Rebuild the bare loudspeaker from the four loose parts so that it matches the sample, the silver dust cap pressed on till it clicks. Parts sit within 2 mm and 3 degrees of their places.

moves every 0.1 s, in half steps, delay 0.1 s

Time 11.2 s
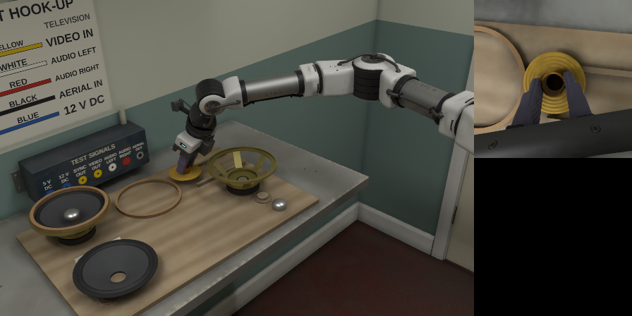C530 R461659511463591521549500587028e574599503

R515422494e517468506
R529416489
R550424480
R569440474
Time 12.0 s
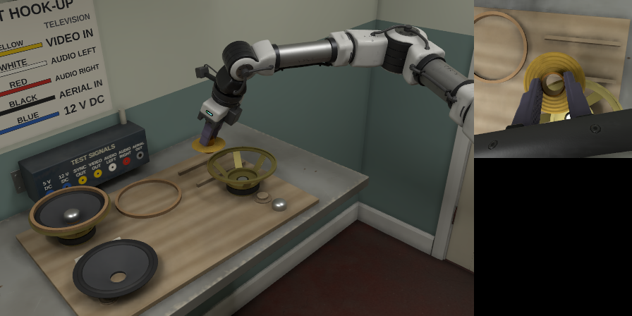C530 R479636504462590523549499587028e592585509

R573542471
R554556480500500498500
R529558489
R509548495
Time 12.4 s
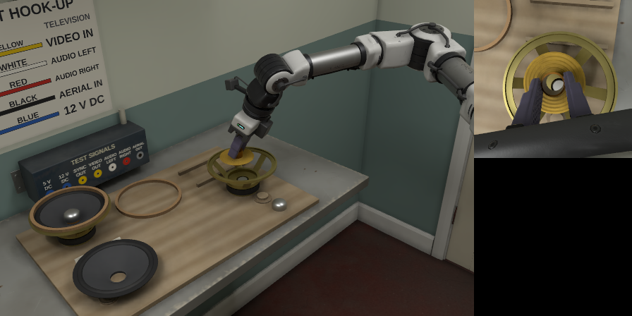C530 R497643498463590523549498587028e605587512

R502528498
R500510498
R500502500
hold
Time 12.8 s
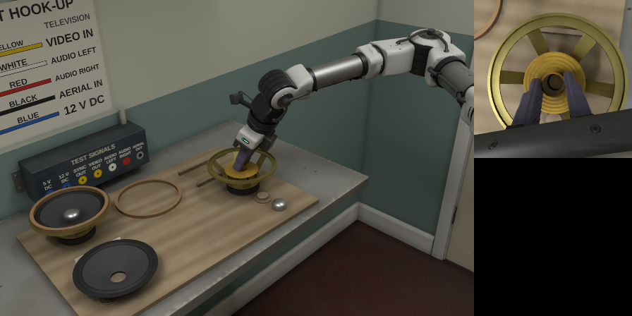C530 R498650497463590522549498587028e605590512

hold
R502502502
R502506502
R502510502
R500512500
